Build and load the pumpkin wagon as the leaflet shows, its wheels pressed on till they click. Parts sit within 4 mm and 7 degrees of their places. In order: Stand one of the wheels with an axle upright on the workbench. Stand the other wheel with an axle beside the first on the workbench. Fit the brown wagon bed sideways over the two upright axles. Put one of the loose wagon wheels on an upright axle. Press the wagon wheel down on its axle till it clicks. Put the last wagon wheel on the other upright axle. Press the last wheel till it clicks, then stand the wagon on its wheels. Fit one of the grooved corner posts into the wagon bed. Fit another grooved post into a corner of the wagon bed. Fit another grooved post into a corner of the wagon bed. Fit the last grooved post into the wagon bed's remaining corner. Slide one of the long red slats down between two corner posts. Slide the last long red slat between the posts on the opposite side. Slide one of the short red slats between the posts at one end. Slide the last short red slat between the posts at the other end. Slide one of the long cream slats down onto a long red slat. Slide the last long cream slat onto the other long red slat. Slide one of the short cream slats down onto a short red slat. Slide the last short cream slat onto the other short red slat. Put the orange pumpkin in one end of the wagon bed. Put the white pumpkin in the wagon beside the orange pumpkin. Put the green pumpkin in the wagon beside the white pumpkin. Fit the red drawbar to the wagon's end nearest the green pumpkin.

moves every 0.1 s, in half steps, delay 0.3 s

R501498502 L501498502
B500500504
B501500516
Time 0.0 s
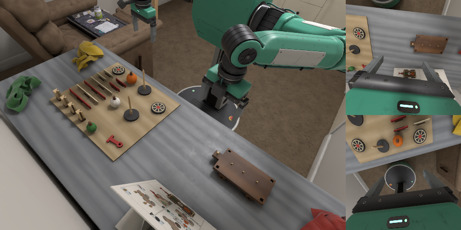C551 R473625465500600501431499572110e432580547 L541617350500600500569500428110e630573371

B502501532
L503498501 B504501546
B504501558
B505501566
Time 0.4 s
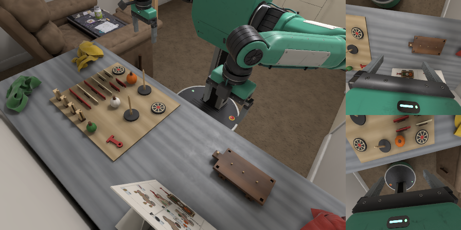C551 R475625462500600500429500570110e431580544 L546616349500600500572500430110e633573371

B505502571
R501498504 B505502572
B504501569
B504501562
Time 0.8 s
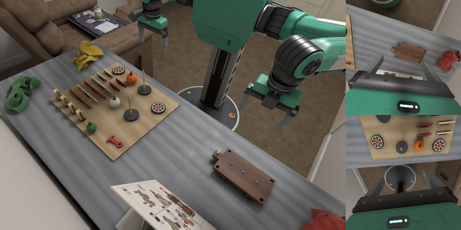C551 R488625438500600501416499554110e429580509 L581617342500600500584500446110e663573383

B504501551
B503501537
B502500522
hold
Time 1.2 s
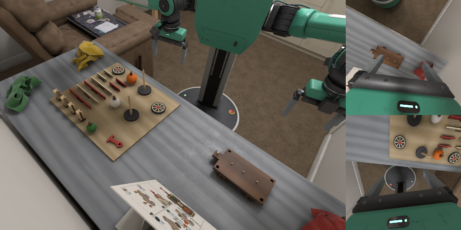C551 R503625422499600501408499540110e432580485 L610617342500600500592500461110e682573395

hold
hold
hold
hold
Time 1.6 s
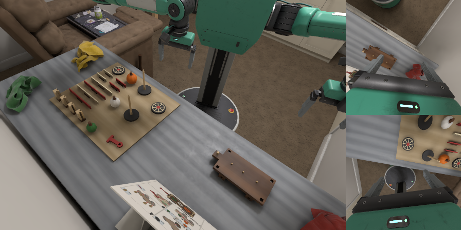C551 R508625417499600501406499535110e435580473 L619617343500600500594500466110e691573401

E493500
E471500
E439501
E412501
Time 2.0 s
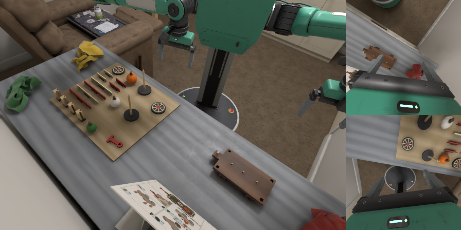C551 R508625417499600501406499535110e435580473 L619617343500600500594500466110e691573401

E401501
E413501
E443501
hold
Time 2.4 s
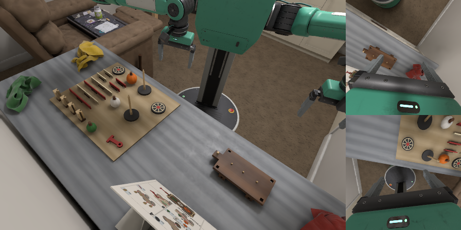C551 R508625417499600501406499535110e435580473 L619617343500600500594500466110e690573401

hold
hold
hold
hold
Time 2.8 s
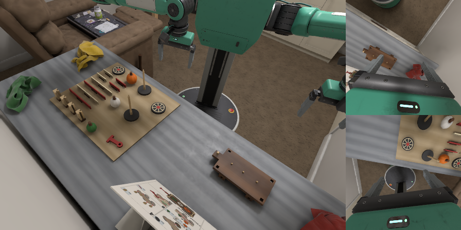C551 R508625417500600501406499535110e435580473 L619617343500600500594500466110e690573401

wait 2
L495498503
L489500505500500504500
L477502508502498511500
L467504512504498514500e492498495
L453506516505496518500e490494495
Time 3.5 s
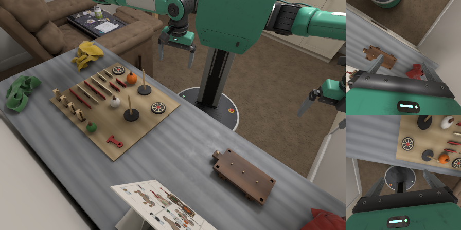C551 R508625417499600501406499535110e435580473 L618617343499600500594500466110e690573401

L440504518506494524500e490496495
L430504521510494530500e487500492
L423500524515492533500e487500492
L413496528517488537500e487500492
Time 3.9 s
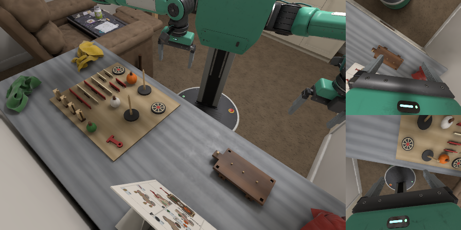C551 R508625417499600501406499535110e435581473 L608618346485599503594515469110e689573401

L404490529519482540500e487502492
L398482530521478544500e485500491
L394474528528474546500e485500491
L392466525532470549500e483500489
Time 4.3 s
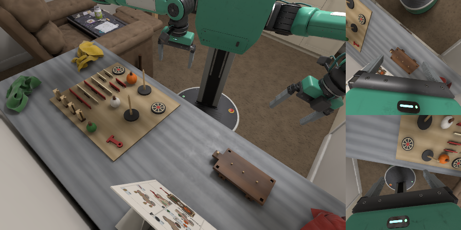C551 R508625417499600501406499535110e435580473 L590618351460591512589542480110e687572399

L395460518536464548500e483502489
L400452508540458548500e483504489
L407448493548452548500e481502489
L417450478551448546500e481502489
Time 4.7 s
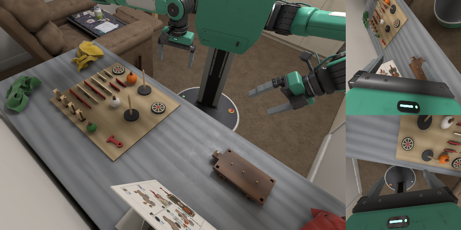C551 R508625417499600501406499535110e435580473 L568612355429569517571570511110e684572398

L428456463554444543500e481502489
L443466449561438539500e481504489
L457476442567434533500e479500490
L473488444572432530500e481494493
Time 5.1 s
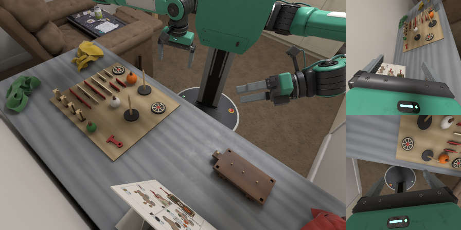C551 R508625417499600501406499535110e435580473 L551602351407537506533575558110e680571396

L488500448577430527500
L504518447579428523500
L519528440574424521500
L534532428566422521500
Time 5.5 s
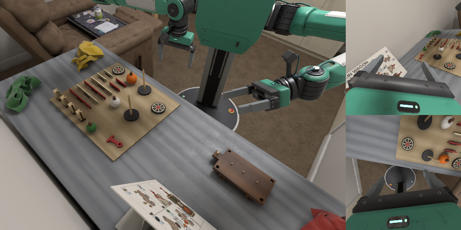C551 R508625417500600501406499535110e435580473 L544600339406522473482536592110e677569395

L545534423562422522500e481516486
L556542428559422521500e482526483
L564552444556422521500
L570558462552422518500
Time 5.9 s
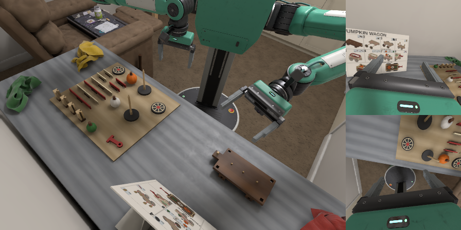C551 R508625417500600500406499535110e435580473 L551606324427530439433485572110e674569393

L575560475550424515500e477522484
L575560487548426512500e478534481
L574564497546428508500e478538481
L572566508548432505500e476536482
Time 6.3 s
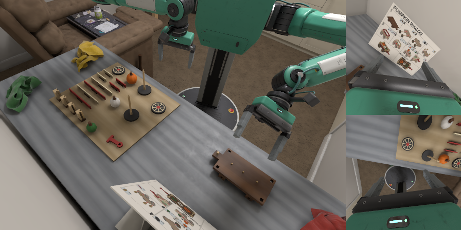C551 R508625417500600500406499535110e435580473 L565618315462550422412456515110e671574391

L558564520552444502500e479530485
L539558527554460503500e480528487
L523548532553472504500e481526489
L512538537551480505500e478524488
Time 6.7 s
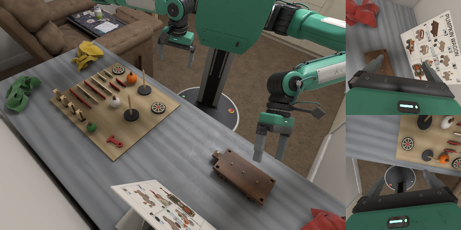C551 R508625417500600501406499535110e435580473 L578631315492572431418455463110e668580388

L506530542548486505500
L503522541544490505500
L499516539539492505500
L495508537536492508500
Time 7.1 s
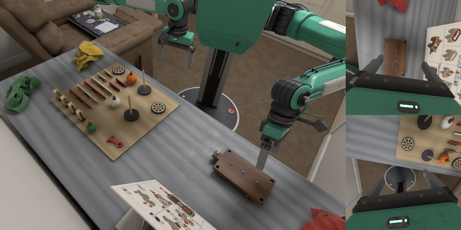C551 R508625417500600500406499535110e435580473 L583641322500593462429473434110e665585386

L494504535532494508500
L495502529526496507500
L496500524522498505500
L497498521517500504500
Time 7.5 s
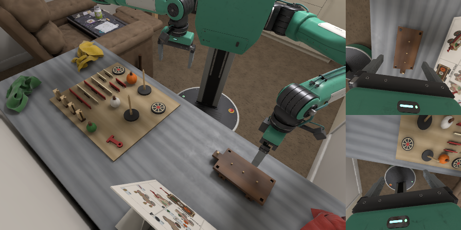C551 R508625417500600500406499535110e435580473 L582644331496600492435491424110e663589384

L496498517512500504500
L499498510507500503500
hold
hold
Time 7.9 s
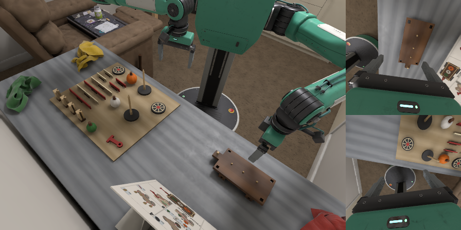C551 R508625417500600501406499535110e435580473 L581644335493600505436499423110e662591384

hold
hold
hold
L502496503
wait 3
R478506488500502500460
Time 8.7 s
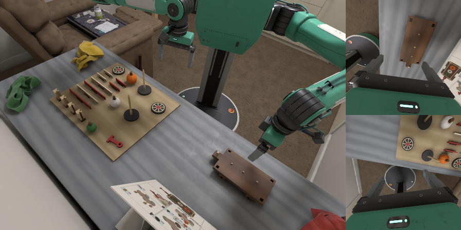C551 R508625417500600501406499535110e435580473 L581644335492600506436500423110e662591384

R455514472500506500460
R434522457500508500460
R421526449498510501460
R416528445498510501463
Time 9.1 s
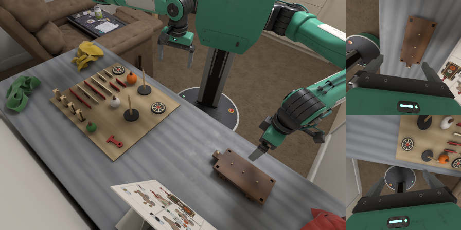C551 R505626415499600501407499536087e434582474 L581644335492600506436499423110e662591384

R415528443498510501500e493518507
R415528443498510501500e497512502
R416528445498512501500
R419528445498510501500
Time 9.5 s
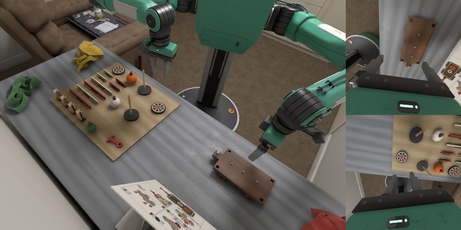C551 R488632404500600501409499542032e431587477 L581644335492600506436500423110e662591384

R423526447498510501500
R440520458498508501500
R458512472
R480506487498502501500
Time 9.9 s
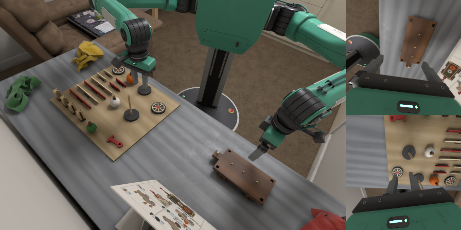C551 R471638392500600501413499549032e431590476 L581644335492600506436500423110e662591384

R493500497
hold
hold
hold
